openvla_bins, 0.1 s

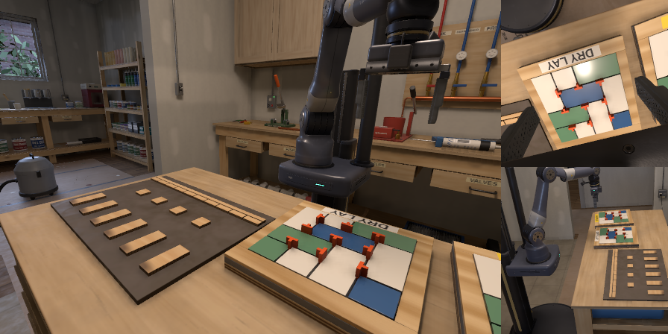R 270 -99 471, -2 96 27, 77 19 -60, 110. Base. Camera 290, 2 -96 -27

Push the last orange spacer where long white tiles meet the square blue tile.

done
